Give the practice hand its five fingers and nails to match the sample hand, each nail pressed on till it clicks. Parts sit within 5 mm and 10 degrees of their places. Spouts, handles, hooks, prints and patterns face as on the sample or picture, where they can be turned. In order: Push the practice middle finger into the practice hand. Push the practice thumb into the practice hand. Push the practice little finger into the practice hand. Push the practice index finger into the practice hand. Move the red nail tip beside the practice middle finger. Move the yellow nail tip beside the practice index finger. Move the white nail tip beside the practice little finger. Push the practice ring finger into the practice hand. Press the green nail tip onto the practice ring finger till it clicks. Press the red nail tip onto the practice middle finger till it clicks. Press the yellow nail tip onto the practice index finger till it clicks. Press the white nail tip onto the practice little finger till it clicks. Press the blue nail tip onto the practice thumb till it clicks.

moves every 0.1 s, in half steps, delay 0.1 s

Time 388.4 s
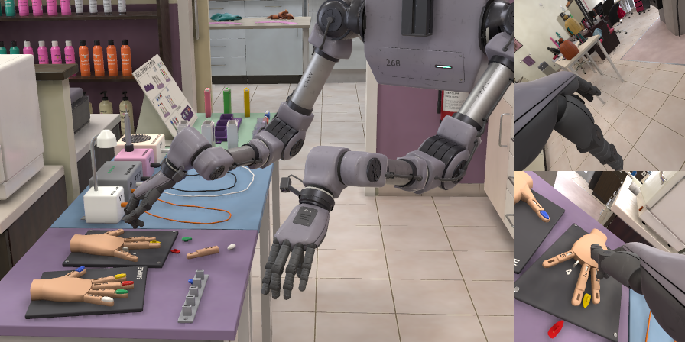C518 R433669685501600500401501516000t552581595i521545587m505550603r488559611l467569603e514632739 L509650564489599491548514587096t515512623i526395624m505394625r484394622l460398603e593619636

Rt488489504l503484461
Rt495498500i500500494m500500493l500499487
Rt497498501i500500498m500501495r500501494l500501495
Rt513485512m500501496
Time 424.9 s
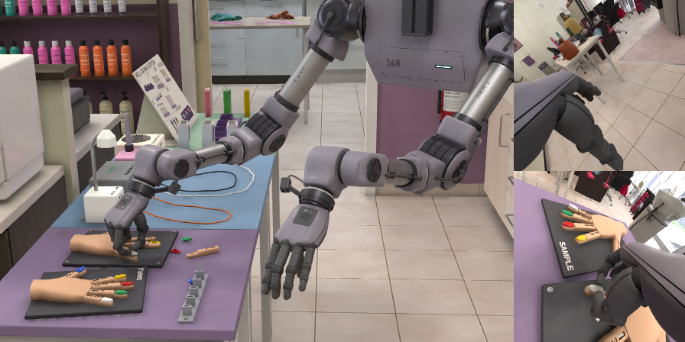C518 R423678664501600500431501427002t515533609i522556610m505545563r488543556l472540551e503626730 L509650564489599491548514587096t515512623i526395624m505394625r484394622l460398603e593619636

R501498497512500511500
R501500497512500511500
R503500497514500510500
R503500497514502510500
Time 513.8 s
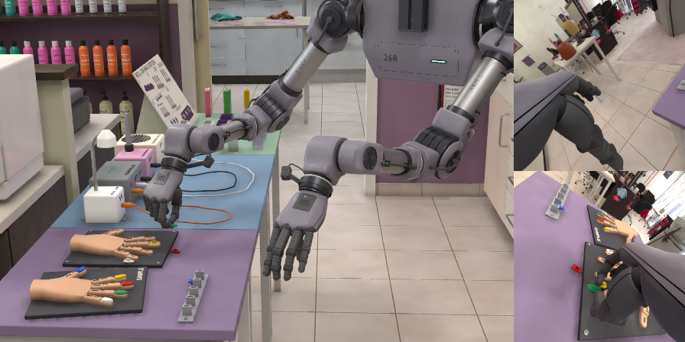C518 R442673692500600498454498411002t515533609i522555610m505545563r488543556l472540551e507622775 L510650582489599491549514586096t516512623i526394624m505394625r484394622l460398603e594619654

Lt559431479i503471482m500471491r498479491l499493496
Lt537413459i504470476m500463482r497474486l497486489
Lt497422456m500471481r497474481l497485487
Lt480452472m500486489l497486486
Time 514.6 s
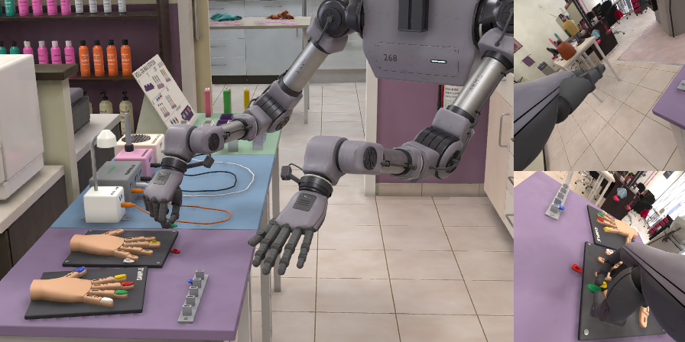C518 R442673692500600498454498411002t515533609i522555610m505545563r488543556l472540551e507622775 L510650582489599491549514586028t560400578i530361601m505354609r481361604l457383591e594619654

Lt480518515i498521515m500598456r508598470l516575494
Lt480514509i498519511m500558442r505569443l514570460
Lt485509504l507536450
Lt493506501i499506503
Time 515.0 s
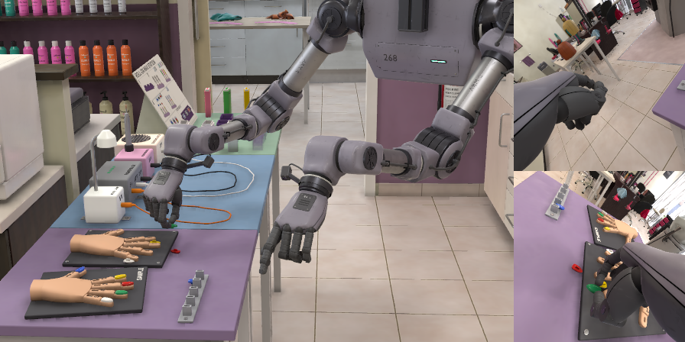C518 R442673692500600498454498411002t515533609i522555610m505545563r488543556l472540551e507622775 L510650582489599491549514586000t537417594i527386620m505460573r489464573l473463574e594619654

Lm500500494r500500493
Lt499501499i500501500m500499495r500499495l500499497
L501500497500498500500t500501500
L504502492498494501500r500499498
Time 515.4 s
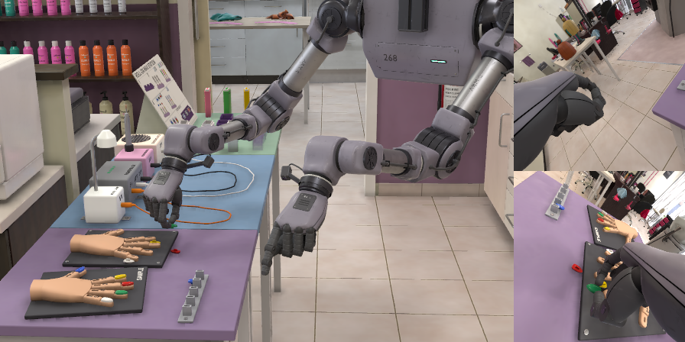C518 R442673692500600498454498411002t515533609i522555610m505545563r488543556l472540551e507622775 L510650582489599491548514586000t533422594i526390621m505460564r489463560l473464555e594619654

L508506487495490504500
L513508481494486506500t500500501
L519510473492482507500
L523510466488476510500
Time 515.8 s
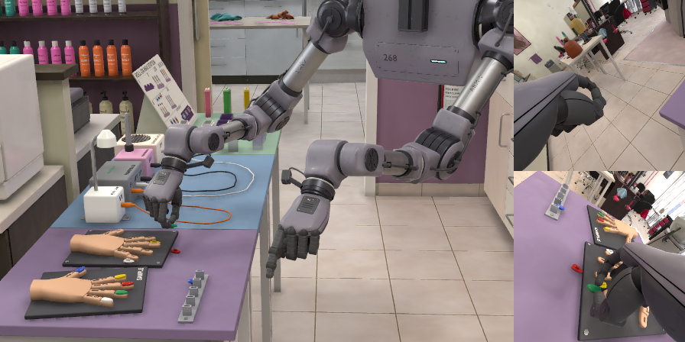C518 R442673692500600498454498411002t515533609i522555610m505545563r488543556l472540551e507622775 L512651579487598486540518590000t533422594i526390621m505460564r489463559l473463555e595620655

L527510460485472513500
L530508457481472514500
L536506455478472517500
L538504454475472521500
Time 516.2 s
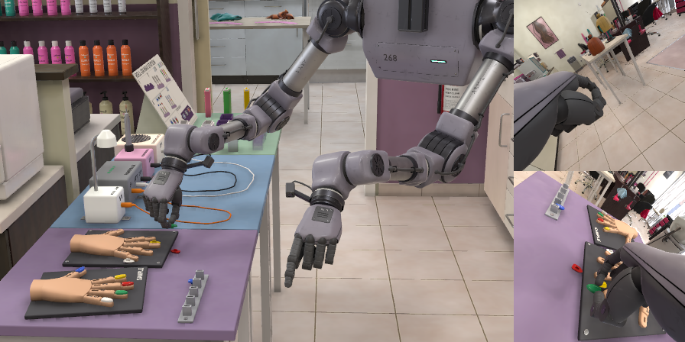C518 R442673692500600498454498411002t515533609i522555610m505545563r488543556l472540551e507622775 L518653569481594472519532593000t533422595i526390621m505460564r489463559l473463555e598623656

L540502456474474523500
L541496458471476526500
L538494463469482529500
L538490467467488529500
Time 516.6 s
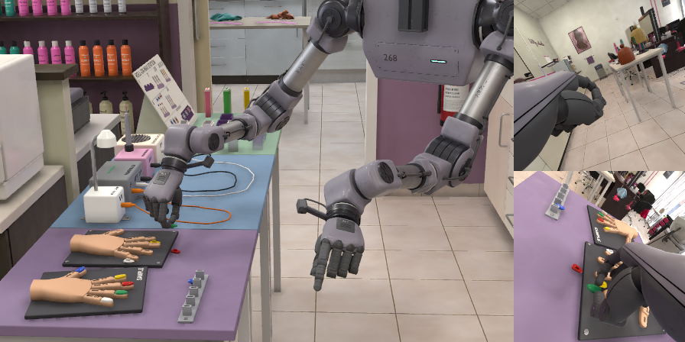C518 R442673692500600498454498411002t515533609i522555610m505545563r488543556l472540551e507622775 L526652558472581449494551586000t533422595i526390621m505460564r489463559l473463555e603627659

L536490474468494531500
L531488484469502533500
L517482495469516529500
L485466507466534519500
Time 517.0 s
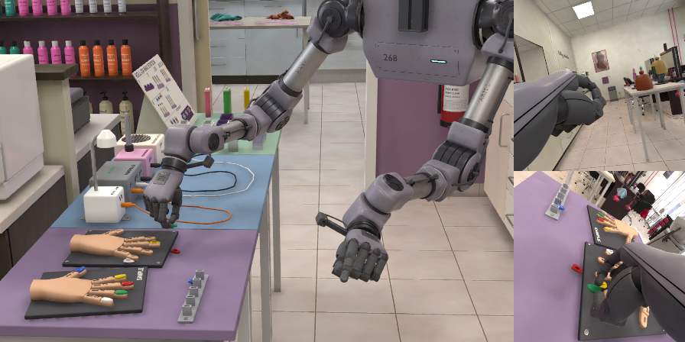C518 R442673692500600498454498411002t515533609i522555610m505545563r488543556l472540551e507622775 L532649553455559433480567572000t533422595i526390621m505460564r489463559l473463555e609631662

L447450519464550505500
R497500499 L423446535465560490500
L417456549467562481500
L430474558472562477500
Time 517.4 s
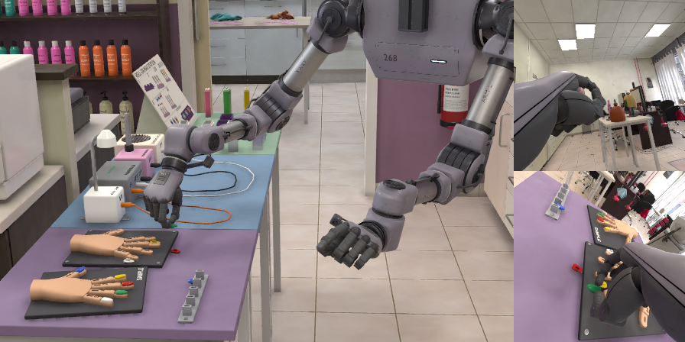C518 R442673692500600498454498411002t515533609i522555610m505545563r488543556l472540551e507622774 L520638559430543442505583556000t533422595i526390621m505460564r489463559l473463555e609630660

L439494566478562471500
L454512567485558467500
L467524567488556464500
L482534562492552461500
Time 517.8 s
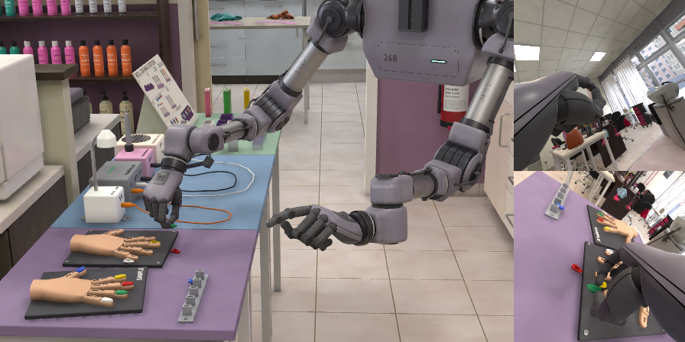C518 R442673692500600498454498411002t515533609i522555610m505545563r488543556l472540551e507622774 L507639574421553470544584532000t533422595i526390621m505460564r489463559l473463555e606628658

Ri499492495 L499542557495546459500
L513546553499542456500
L523544545501536458500
L530542536502532460500
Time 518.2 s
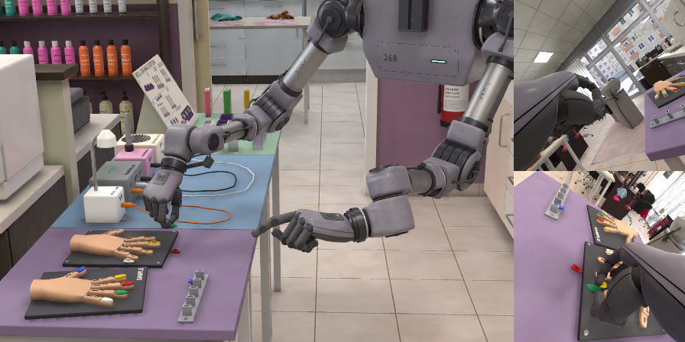C518 R442673692500600498454498411002t515533609i522555610m505545563r488543556l472540551e507622774 L508649587435576492575566510000t533422595i526390621m505460564r489463559l473463555e604627657

L537540530504528459500
L540534525505522463500
L540528521506518467500
L539522517505516469500
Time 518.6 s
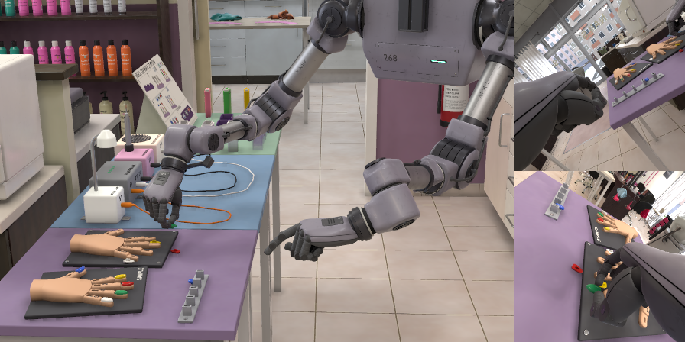C518 R442673692500600498454498411002t515533609i522555610m505545563r488543556l472540551e507622774 L518658594459591505591541495000t533422595i526390621m505460564r489463559l473463555e603626655

L535516512504512473500
L531514511505508477500
L523510507503506484500
L514504504501504489500
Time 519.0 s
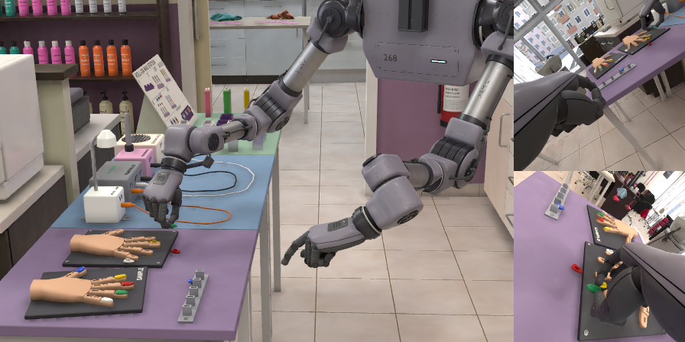C518 R442673692500600498454498411002t515533609i522555610m505545563r488543556l472540551e507622774 L526662597477597511596524489000t533422595i526390621m505460564r489463559l473463555e603625654

L507502502
hold
hold
hold
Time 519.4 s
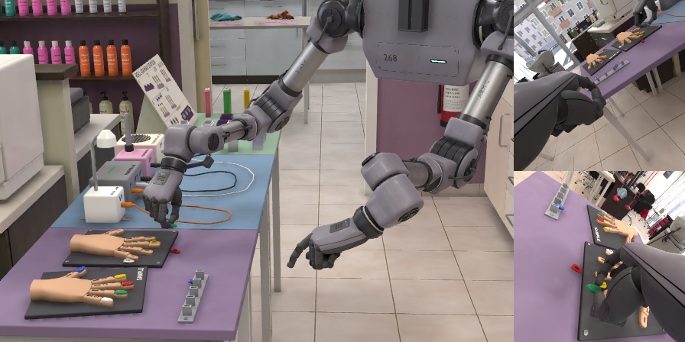C518 R442673692500600498454498411002t515533609i522555610m505545563r488543556l472540551e507622774 L527663598481597511597521488000t533422595i526390621m505460564r489463559l473463555e603625654

hold
R501500497 B501500499
R504500492500498500500 B501500497
R505500490 B501500495
R505500490499498498500 B502500494
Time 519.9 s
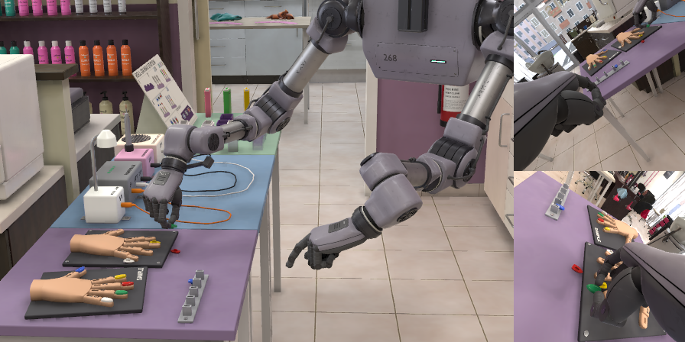C518 R442673692500600498454498411002t515533609i522555610m505545563r488543556l472540551e508623774 L526663598481597511597521487000t533422595i526390621m505460564r489463559l473463555e602625654

R506500487500496500500 B503499493
R507498481500496500500 B503499491
R510498478500496500500 B503499489
R512502477500496500500 B503499488
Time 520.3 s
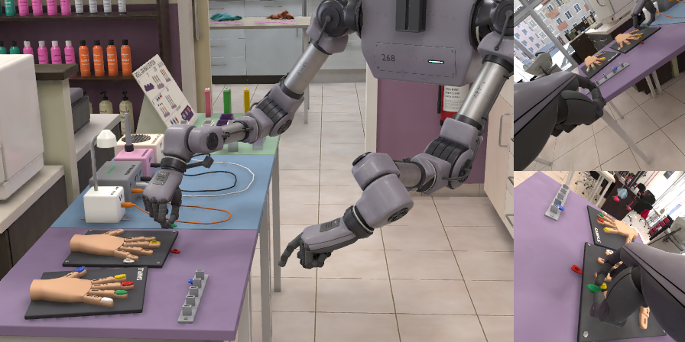C518 R442673692500600498454498411002t515533609i522555610m505545563r488543556l472540551e509625772 L522663599481597512597521484000t533422595i526390621m505460564r489463559l473463555e599625653

R513502475500494500500 B504499487
R512500473500494500500 B505499485
R514498470500494500500 B505499484
R517498467500492500500 B505499483
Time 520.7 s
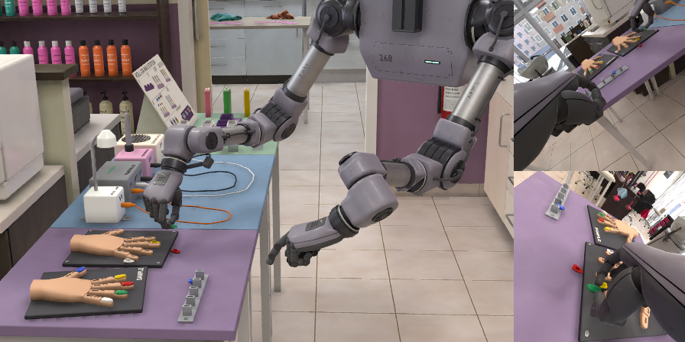C518 R442673692500600498454498411002t515533609i522555610m505545563r488543556l472540551e512628769 L515663602481597512596521480000t533422595i526390621m505460564r489463559l473463555e594625652

R519500467500492500500 B505499482
R518502465500492500500 B506498481
R518500463500492500500 B506498480
R519500460500492500500 B506498479
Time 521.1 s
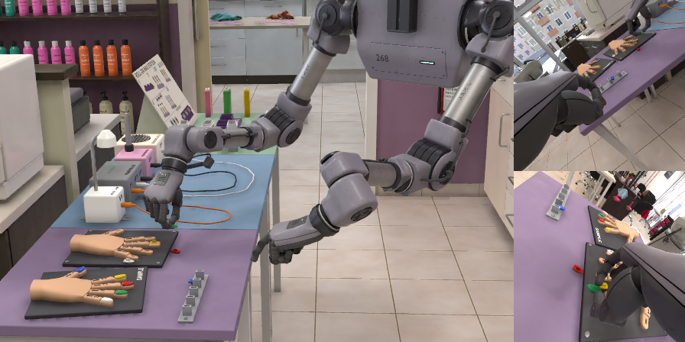C518 R442673692500600498454498411002t515533609i522555610m505545563r488543556l472540551e515631765 L506663606482597514594521474000t533422595i526390621m505460564r489463559l473463555e588625651

R521500460500492500500 B506499478
R523500459500492500500 B507499477
R520500458500490500500 B507498477
R520500456500490500500 B507498477
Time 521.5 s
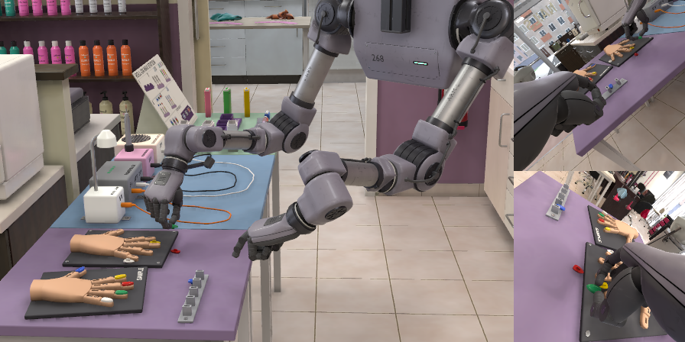C518 R442673691500600498454498411002t515533609i522555610m505545563r488543556l472540551e518634759 L496663611483597515592521468000t533422595i526390621m505460564r489463559l473463555e581625650

R522500457502490499500 B507498477
R526500456500490500500 B508498476
R523500455500490500500 B508498476
R521498455500490500500 B507498475
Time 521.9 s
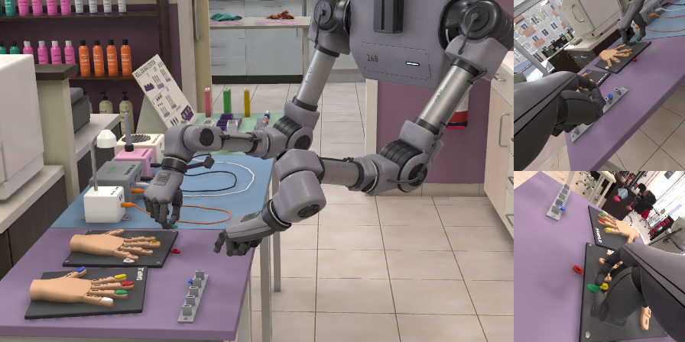C518 R442673691500600498454498411002t515533609i522555610m505545563r488543556l472540551e521635754 L485663617484597516590521461000t533422595i526390621m505460564r489463559l473463555e573625650

R523498455500490500500 B507498475
R524502457500490500500 B507498476
R521500455500490500500 B507498476
R520498456500492500500 B507498477
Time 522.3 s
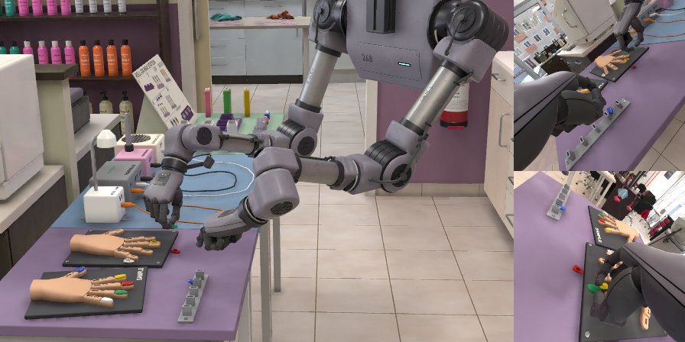C518 R442673691500600498455498411002t515533609i522555610m505545563r488543556l472540551e523636749 L475663624486597517587521455000t533422595i526390621m505460564r489463559l473463555e566625651

R524500457499492498500 B507498477
R523502459500490500500 B507499478
R521500460500490500500 B507499478
R519500460500492500500 B507498479
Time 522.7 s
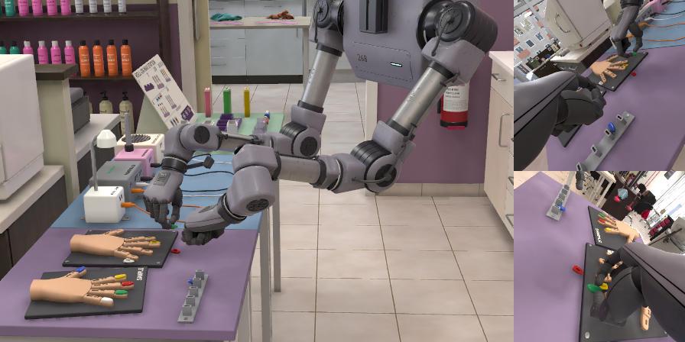C518 R442673691500600498455498411002t515533609i522555610m505545563r488543556l472540551e525636743 L467663631487597518583521449000t533422595i526390621m505460564r489463559l473463555e558625651

R518500463500492500500 B506498479
R519500467500492500500 B506498480
R519500467500492500500 B505499482
R517500467500494500500 B505499483
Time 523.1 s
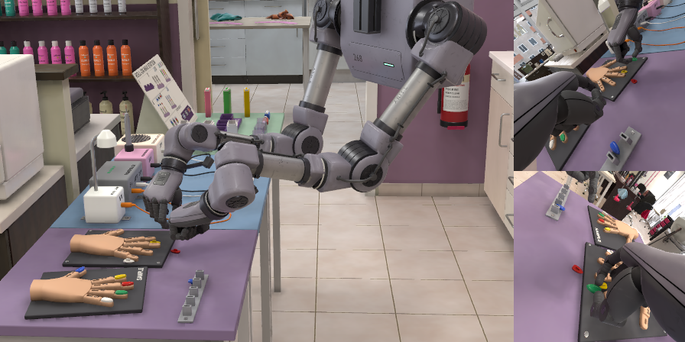C518 R442673691500600498455498411002t515533609i522555610m505545563r488543556l472540551e526635740 L459663638488597519580521444000t533422595i526390621m505460564r489463559l473463555e552625653

R514500470500494500500 B505499484
R513500475500494500500 B505499485
R511498475500494500500 B504499487
R514500477 B503499488
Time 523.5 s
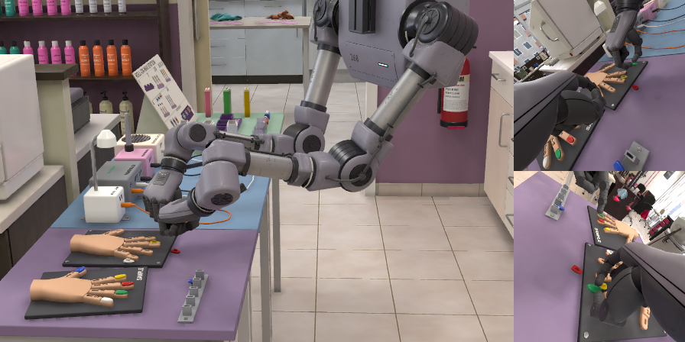C518 R442673691500600498454498411002t515533609i522555610m505545563r488543556l472540551e527634737 L454663643489597519577521440000t533422595i526390621m505460564r489463559l473463555e547625654

R510502480500496500500 B503499489
R510502484500496500500 B503499490
R506498486500496500500 B503499492
R505498488 B502500494
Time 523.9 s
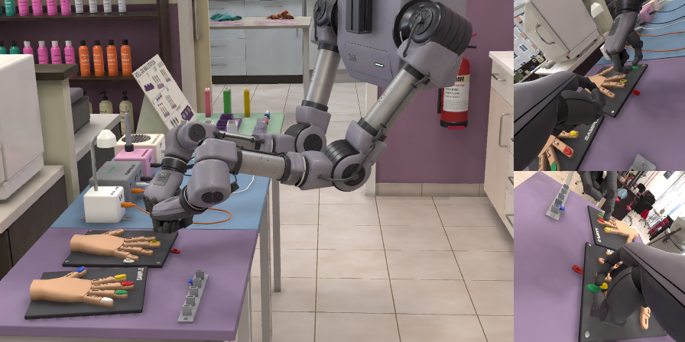C518 R442673692500600498454498411002t515533609i522555610m505545563r488543556l472540551e528634735 L450663647489597520576521438000t533422595i526390621m505460564r489463559l473463555e544625655

R505500490 B501500496
B501500497
R502502499500498500500
R500500500
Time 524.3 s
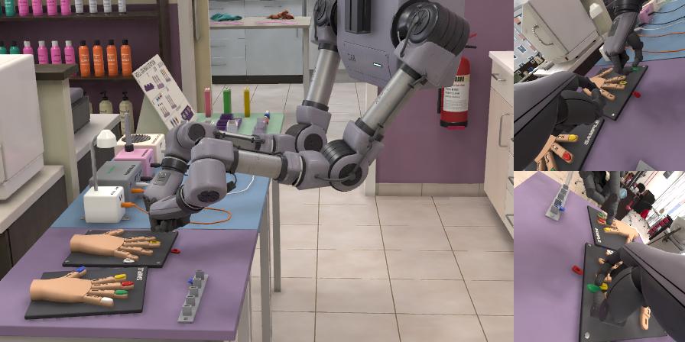C518 R442673691500600498454498411002t515533609i522555610m505545563r488543556l472540551e528634734 L449663648489597520575521437000t533422595i526390621m505460564r489463559l473463555e543625655

hold
hold
hold
Lt499499498
Lt494495493
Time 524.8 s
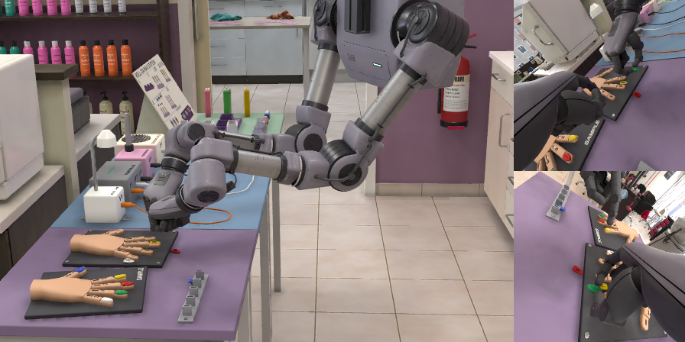C518 R442673691500600498455498411002t515533609i522555610m505545563r488543556l472540551e528634734 L449663648489597520575521437000t533422594i526390621m505460564r489463559l473463555e543625655

hold
Lt496496495
hold
hold
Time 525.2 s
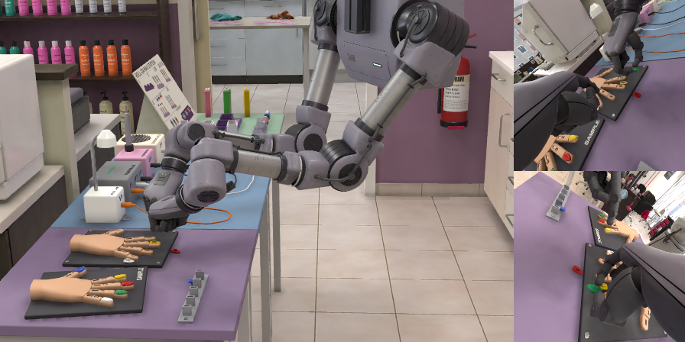C518 R442673691500600498455498411002t515533609i522555610m505545563r488543556l472540551e528634734 L449663648489597520575521437000t527417588i526390621m505459564r489463559l473463555e543625655

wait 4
L497518505
L495536512
L495548516
L493556517500502500500
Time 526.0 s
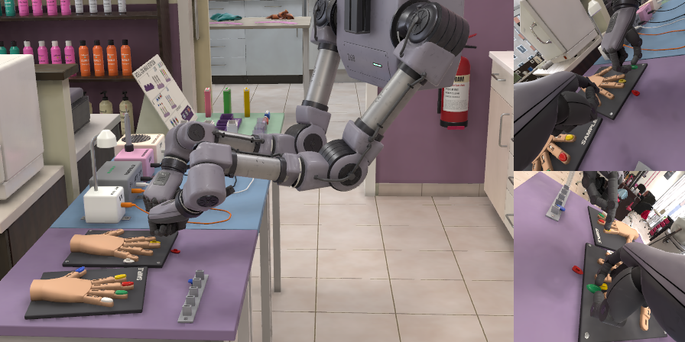C518 R442673691500600498455498411002t515533609i522555610m505545563r488543556l472540551e528634734 L449668650490597520575521437000t527417588i526390621m505459564r489463559l473463555e543625655

L494552514
L495542512
L498530507
L499522503
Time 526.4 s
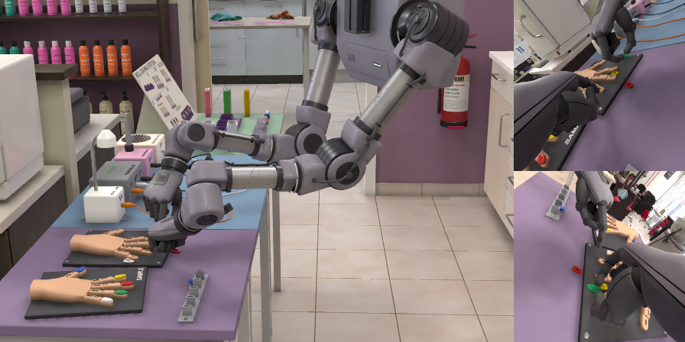C518 R442673691500600498455498411002t515533609i522555610m505545563r488543556l472540551e528634734 L448678653490597520574521437000t527417588i526390621m505459564r489463559l473463555e542624655

L500516500
L500514500
L500510500
hold
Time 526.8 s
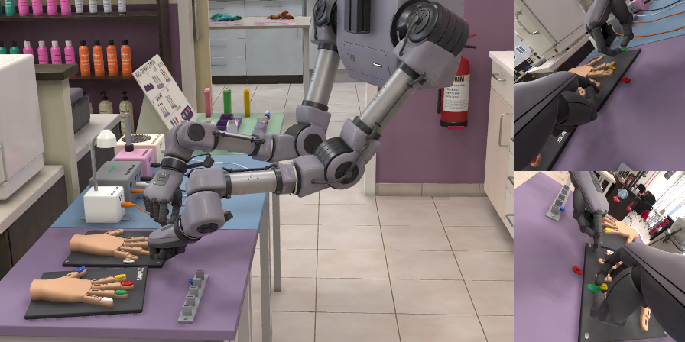C518 R442673691500600498455498411002t515533609i522555610m505545563r488543556l472540551e528634734 L448682653490597520574521437000t527417588i526390621m505459564r489463559l473463555e541624655

hold
L500500500
L500502500
L501504502
L500504500
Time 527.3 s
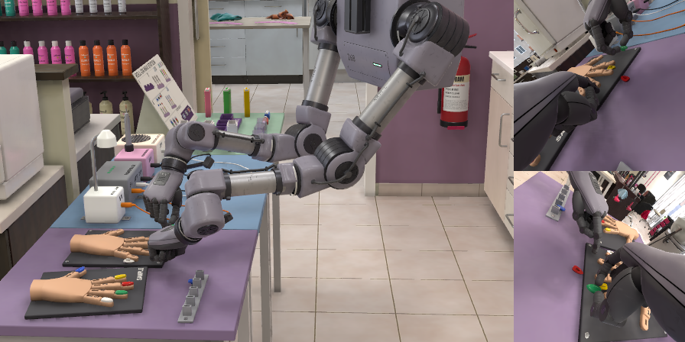C518 R442673691500600498455498411002t515533609i522555610m505545563r488543556l472540551e528634734 L447682653490597520574521437000t527417588i526390621m505459564r489463559l473463555e541624655

hold
hold
hold
L500502500
hold
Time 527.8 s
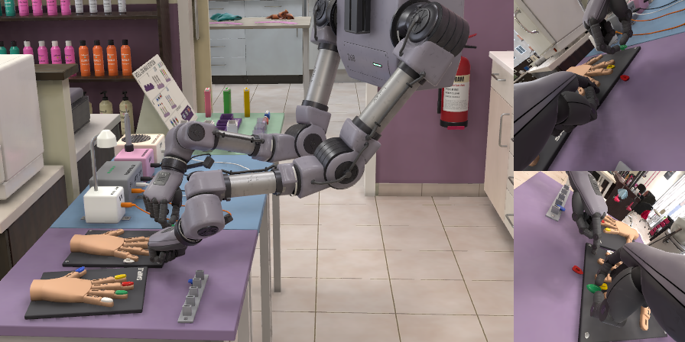C518 R442673691500600498455498411002t515533609i522555610m505545563r488543556l472540551e528634734 L447683653490597520574521437000t527417588i526390621m505459564r489463559l473463555e541624654

L500504500
hold
hold
hold
Rt502507498i499492494 L500502500
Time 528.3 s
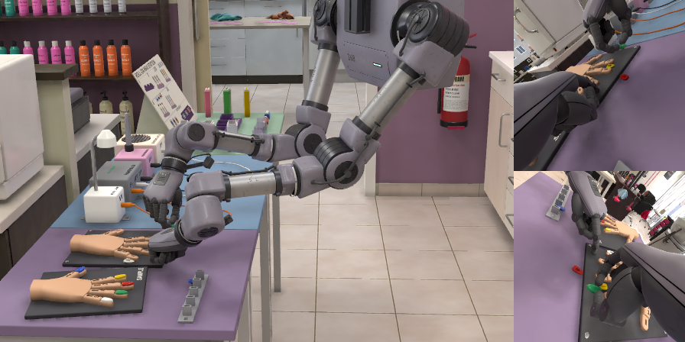C518 R442673691500600498455498411002t515533609i522555610m505545563r488543556l472540551e528634734 L447683653490597520574521437000t527417588i526390621m505459564r489463559l473463555e541624654

L500504500
L500504500
Rt502509496i499492495 L500504500
Rt502511495
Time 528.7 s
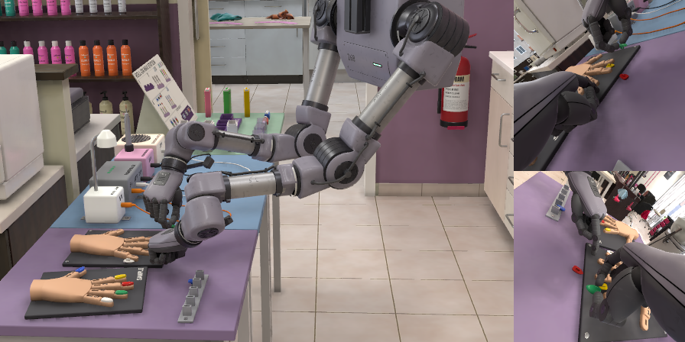C518 R442673691500600498455498411002t515531611i521553608m505545563r488543556l472540551e528634734 L447684653489597520574521437000t527417588i527389621m505459564r489463559l473463555e541623654

Rt501508496i500498500
Rt499500501i501506504m500499508r500498507l500498506
hold
Rr500499506
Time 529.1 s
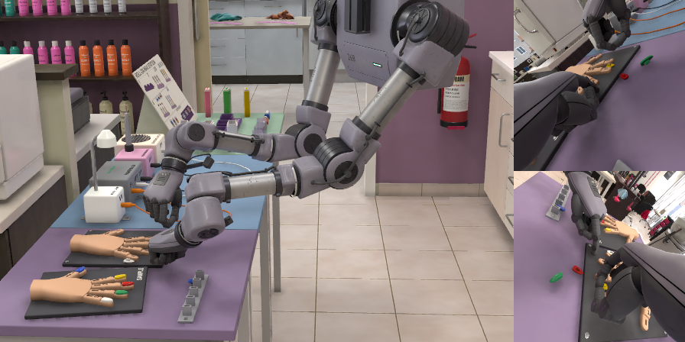C518 R442673691500600498455498411000t516539608i521552608m505543567r488541559l473539554e528634734 L447684653489597520574521437000t527417588i527389621m505459564r489463559l473463555e541623654

Rm500500505r500499505l500499504
L500500500500500500500
hold
hold
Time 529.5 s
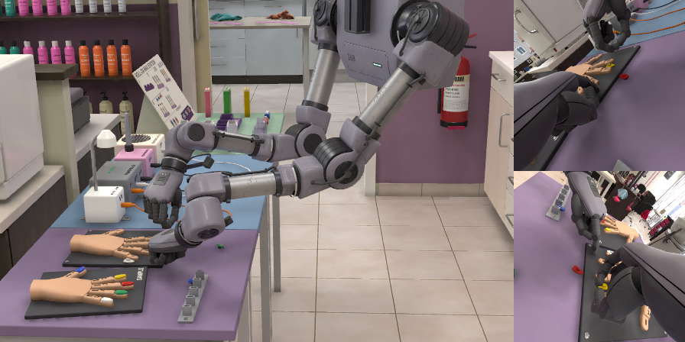C518 R442673691500600498455498411000t516538609i522555609m505543574r489540566l473537559e528634734 L447684653489597521574522437000t527417588i527389621m505459564r489463559l473463555e541624654

hold
hold
L500504500
L500506500
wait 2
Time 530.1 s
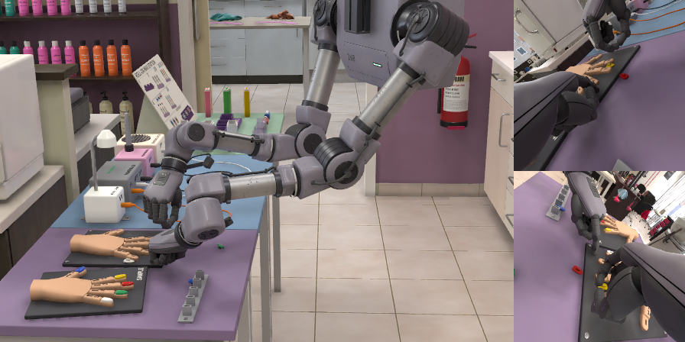C518 R442673691500600498455498411000t516538609i522555609m505543574r489540566l473537559e528634734 L447684653489597521574522437000t527417588i527389621m505459564r489463559l473463555e541623654

L500508500
L500510500
hold
hold
L501510502
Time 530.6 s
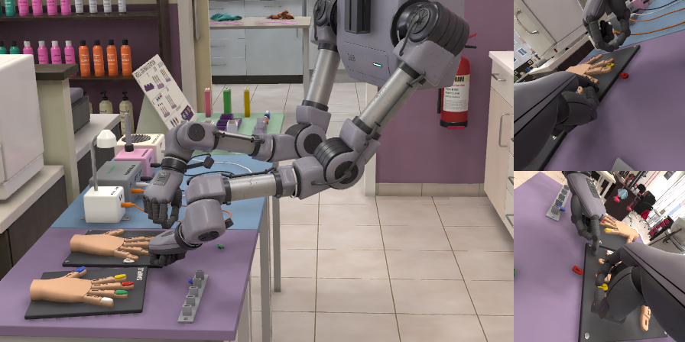C518 R442673691500600498455498411000t516538609i522555609m505543574r489540566l473537559e528634734 L447684652488597521574523437000t527417588i527388620m505459564r489463559l473463555e541623653

L501512502
hold
hold
L503512501
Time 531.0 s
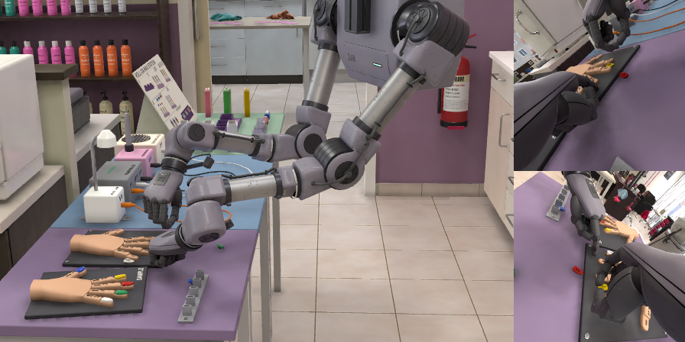C518 R442673691500600498455498411000t516538609i522555609m505543574r489540566l473537559e528634734 L447685652488597522574524437000t527417588i527387620m505459564r489463559l473463555e541623653

L506512500
L507512502
L507514502
hold
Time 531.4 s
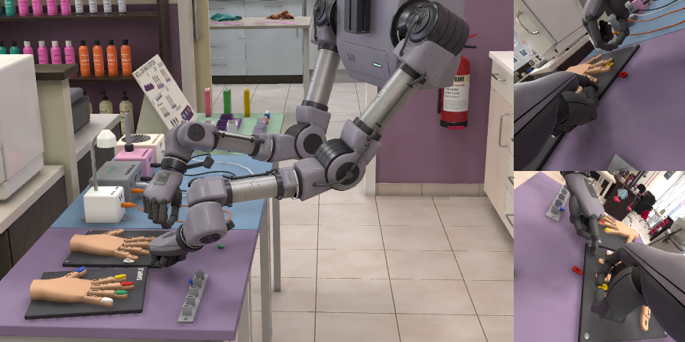C518 R442673691500600498455498411000t516538609i522555609m505543574r489540566l473537559e528634734 L448685652487597522574524437000t527417588i527385619m505459564r489463559l473463555e542624653

hold
hold
L507512502
L509514501
L509516501
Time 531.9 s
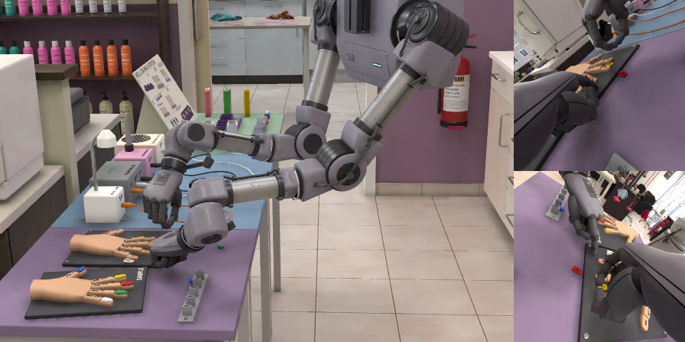C518 R442673691500600498455498411000t516538609i522555609m505543574r489540566l473537559e528634734 L448685652487597522574524437000t527417588i527383618m505459564r489463559l473463555e542624653

L509518501
hold
hold
hold
L508516504
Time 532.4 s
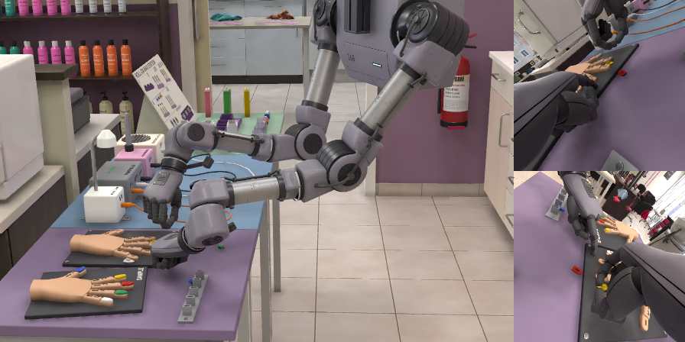C518 R442673691500600498455498411000t516538609i522555609m505543574r489540566l473537559e528634734 L448686652487597522574524437000t527417588i527381617m505459564r489463559l473463555e543624653

L509518503
L511520501
hold
L509518503
hold
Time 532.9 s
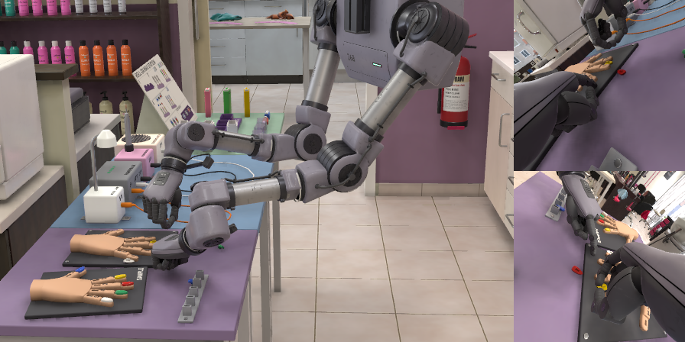C518 R442673691500600498455498411000t516538609i522555609m505543574r489540566l473537559e528634734 L449686651486596522574525437000t527417588i528379616m505459564r489463559l473463555e543625652

hold
L509520503
L511522503
L511522503
L511522503
